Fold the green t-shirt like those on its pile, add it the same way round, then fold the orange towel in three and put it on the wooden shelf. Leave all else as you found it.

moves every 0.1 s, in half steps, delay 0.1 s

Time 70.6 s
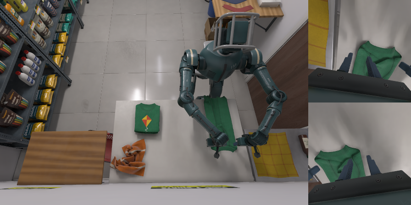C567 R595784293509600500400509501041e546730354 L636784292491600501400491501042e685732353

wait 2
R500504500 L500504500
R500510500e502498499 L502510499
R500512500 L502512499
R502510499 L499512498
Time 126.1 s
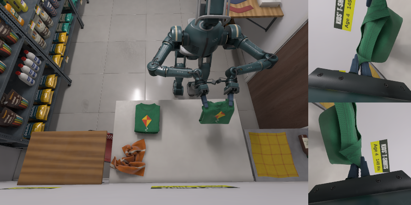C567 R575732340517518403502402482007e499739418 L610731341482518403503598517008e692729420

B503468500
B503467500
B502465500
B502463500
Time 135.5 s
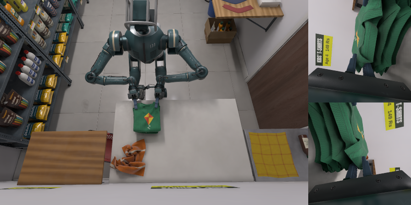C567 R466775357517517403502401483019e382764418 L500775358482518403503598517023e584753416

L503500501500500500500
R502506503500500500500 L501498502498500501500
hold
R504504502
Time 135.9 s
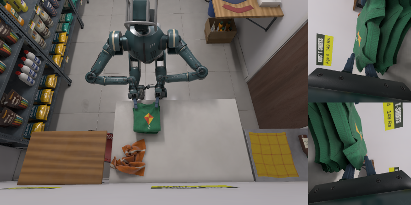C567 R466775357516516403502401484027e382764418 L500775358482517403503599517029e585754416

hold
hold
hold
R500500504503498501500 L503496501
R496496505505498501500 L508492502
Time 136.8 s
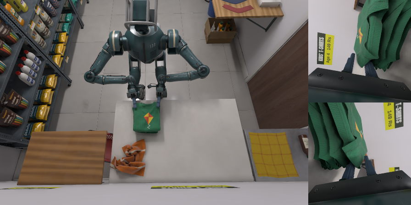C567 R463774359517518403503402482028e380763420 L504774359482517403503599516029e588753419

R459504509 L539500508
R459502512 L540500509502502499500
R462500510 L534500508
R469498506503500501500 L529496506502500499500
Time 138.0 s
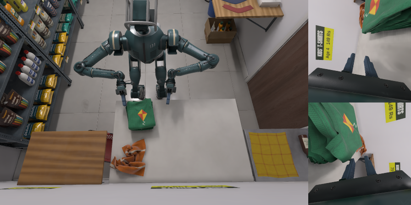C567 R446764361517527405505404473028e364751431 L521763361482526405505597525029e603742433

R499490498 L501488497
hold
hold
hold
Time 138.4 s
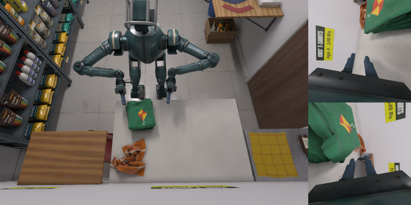C567 R446761361517528406505404472028e364749431 L521760361482527405505596527029e603740433

R495500499505502497540
R487500498509502495540
R480498497514502492540
R475500496518504487540
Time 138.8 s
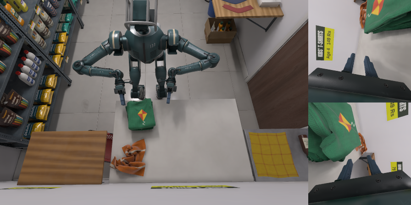C567 R444761360517533407502405467048e364748431 L521760361482527405505596527029e603740433

R469502494522504485540
R467502494526504485540
R468504493526504485540
R471504494525506483500
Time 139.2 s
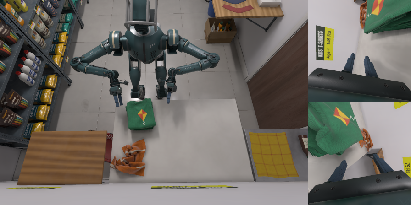C567 R438761359518547414491413451084e360745436 L521760361482527405505596527029e603740433

R475504493526506485500
R481504495528504484500
R485506495527504482500
R490506494525502483500
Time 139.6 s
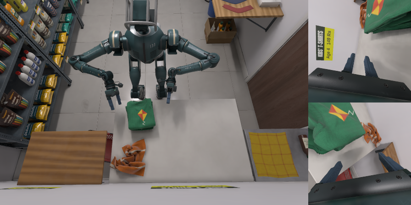C567 R433762358522561424479427435110e358743438 L521760361482527405505596527029e603740433

R496508493525494488500
R501508493525488488500
R501510493524484486500
R501512493523484487500
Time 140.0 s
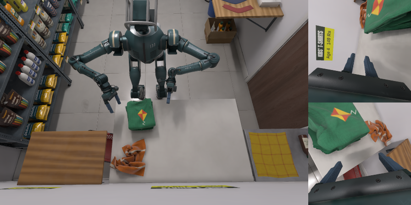C567 R432764356532572439477443421110e359742437 L521760361483527405505596527029e603740433

R501516493523484487500e506498490
R501518493523484487500
R498518492524484489500
R501520493525482488500
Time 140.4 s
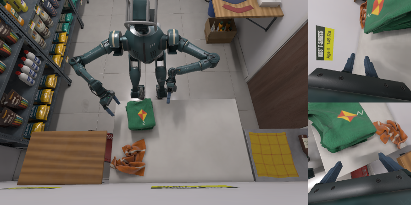C567 R432767354546578457483460410110e360742435 L521760361483527405505596527029e603740433

R501522493523484487500
R501524493523484487500
R501524493523484487500
R501526493524484489500 L500500500
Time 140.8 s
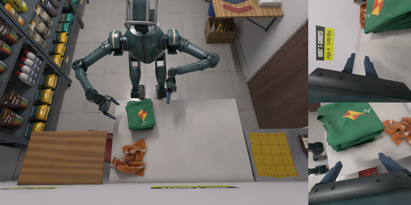C567 R432772353558579479493479403110e365744429 L521760361483527405505596527029e603740433

R501528493524484489500
R501530495523484487500
R507532496518488487500
R516534496511492491500
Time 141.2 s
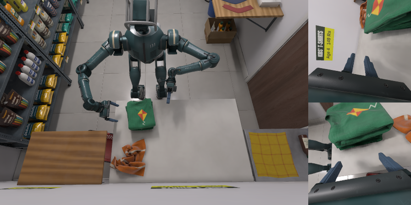C567 R432778351566575500504496400110e372748422 L521760361483527405505596527029e603740433

R532538496505498493500
R542538497501500495500
R537532497500500496500e510512494
R527522499
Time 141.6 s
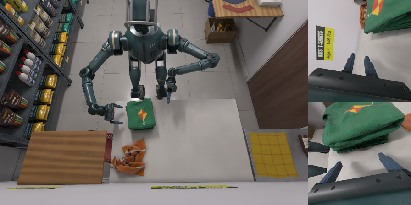C567 R439786350570571505506500400110e376753419 L521760361482527405505596527029e603740433

R513510499
R504504500
hold
R500500500502500499500
hold
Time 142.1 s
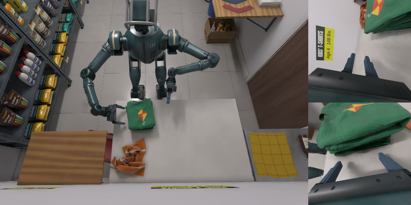C567 R442788350570571504506500400110e378754418 L521760361482527405505596527029e603740433

hold
hold
R503500501
R504500500
R509500500
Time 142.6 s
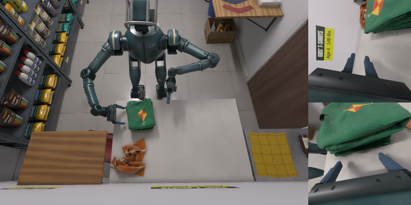C567 R442788350571571505506501400110e378754418 L521760361482527405505596527029e603740433

R512500500
R512500500
R511502499
R511502499497500499500
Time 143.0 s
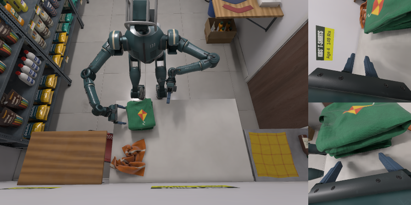C567 R444788350571571505506501400110e379754417 L521760361483527405505596527029e603740433

R512500498
R511498499
R511498499
R511500499
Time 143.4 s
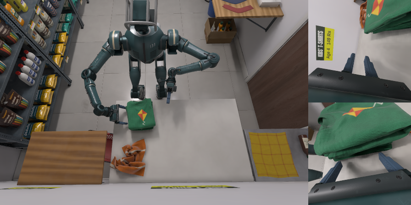C567 R447788350571570504506499400110e379754417 L521760361483527405505596527029e603740433

R512500498
R511500499500502500500
R511500499500504500500
R512500498500504500500
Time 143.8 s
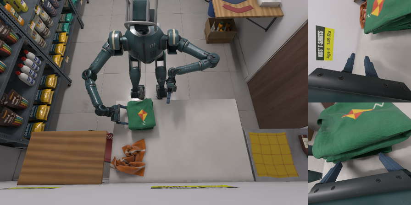C567 R449788350571570504506499400110e380754416 L521760361482527405505596527029e603740433

R512500498500504500500
R511500496500504500500
R511500496500504500500
R511500496500504500500
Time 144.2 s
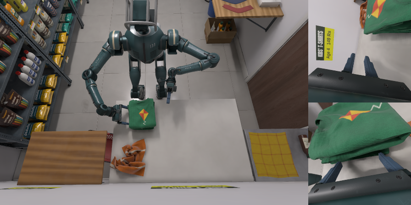C567 R452788349571570501502499400110e381755416 L521760361482527405505596527029e603740433

R511500496500504500500
R510500497500504500500
R510500497500504500500
R510500494500504500500
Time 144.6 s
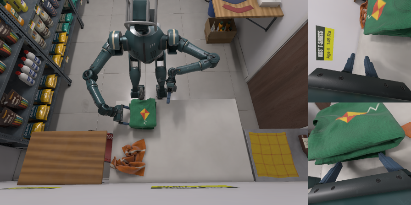C567 R454788348571570499500500400110e382755415 L521760361482527405505596527029e603740433

R510500494500504500500
R509500495500504500500
R508500498
R506500499500502500500
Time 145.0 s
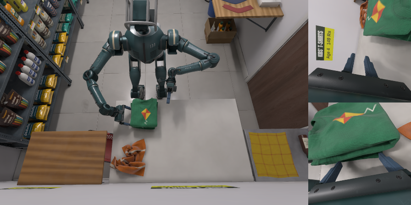C567 R456788347571570497497500400110e383755415 L521760361482527405505596527029e603740433

hold
hold
L500500500501500502526
L501500502502498503500
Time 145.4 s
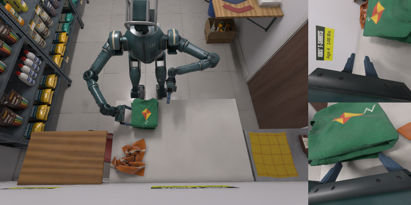C567 R457788347571570497496500400110e383755415 L521760361482527405505596527029e603740433

L504500502506494506500
R502500499 L504502507510490510500
L505502509512488514500
R502500499 L506500510514486517500
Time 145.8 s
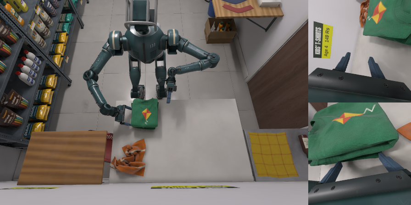C567 R457788347571570497496500400110e383755415 L522761362485531406499595531055e602740432

R502500499500498500500 L505502513515484519500
L505504513515482519500
R503500498 L505504513518482520500
L503504514518482520500
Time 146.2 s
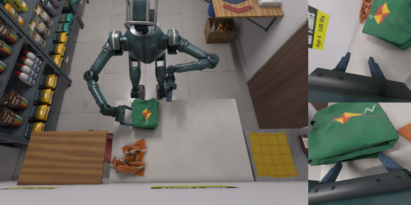C567 R457788347571571497497500400110e383755414 L523761364491540409482590540055e601739431

R503502501 L503504514518482520500
R503502501 L502506515518482520500e492490491
R502500499500498500500 L502506515515482519500
R502500499 L502508515515482519500
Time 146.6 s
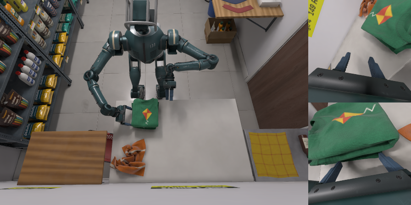C567 R458789347571571497497500400110e384755414 L523762368496551414463579549055e599738428

L500508516518482520500
R503500501 L500508516518482520500
R504500500 L501508518518482520500
R504500500501498502500 L501508518518484520500
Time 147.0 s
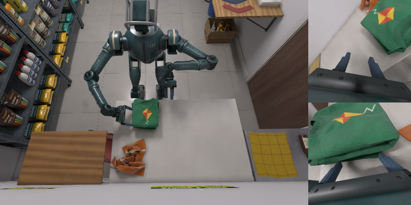C567 R458788346571570498498500400110e384755414 L523764371499561421444565551055e598737427

L499508519516482521500
R503500501 L497510520512480521500
L494510522506480519500
R504500500500498500500 L486510524503480521500
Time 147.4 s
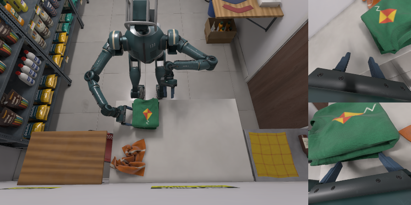C567 R459788346570571499498500400110e385755413 L523766375499570429428549549055e597738426

R504500500 L481512527501478522500
R504500500 L475516528499478523500
L467518528499478523500
R503500498 L463518528500478521500e457510465
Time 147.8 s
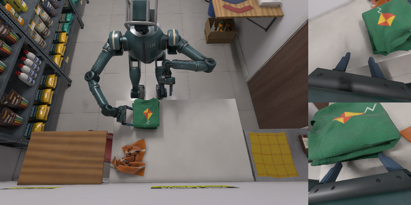C567 R460788346570571499499500400110e386755413 L519768381499571429414535536055e594741423

R503500498500498500500 L459520525500478521500e456510463
R503502501 L456522520501478522500
R501500502 L458526515501478522500e452514468
R491496500 L455528510500478521500e452496468
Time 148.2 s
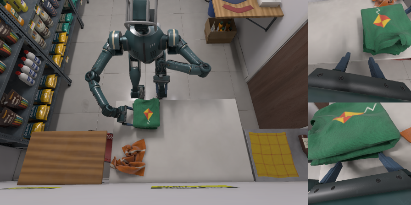C567 R460789346570571500500500400110e386755412 L510773387499571429404520521055e584744415

R477494499 L450530505499480519500e449486467
R459490500e479490512 L450532501500484516500e446500471
R450488501e476488514 L453534502501488513500e450506478
R457488501e481492511 L463526500501490511500e460496486
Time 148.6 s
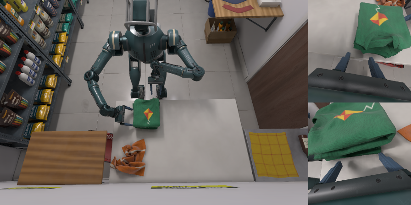C567 R455787346570571500500500400110e384754414 L499780388500571429400506506055e572744408

R470492501e488496507 L474518499499494507500e472496491
R484496500 L487510501500498504500
hold
R500500500 L500500500
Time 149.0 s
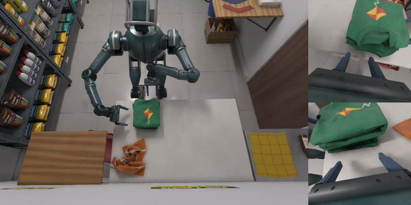C567 R448785346570571500500500400110e381752415 L493784388499571429400500501055e566744405

hold
hold
L496502500
L493504499
L490506499
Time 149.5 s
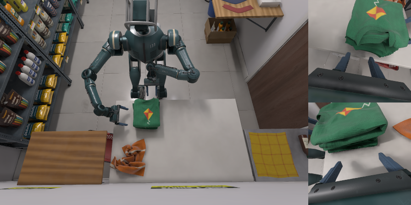C567 R448785346570571500500500400110e381752415 L493784388499571429400500501055e566744405

L490506499
L490506499
L490506499
L490506499
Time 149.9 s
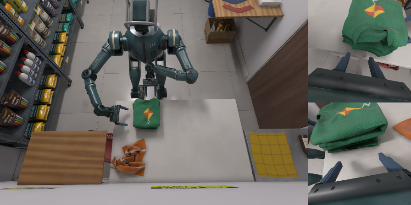C567 R448785346570571500500500400110e381752415 L491786387499571429400500501055e563745404

L492504498
L492504498
L491506496
L489506497
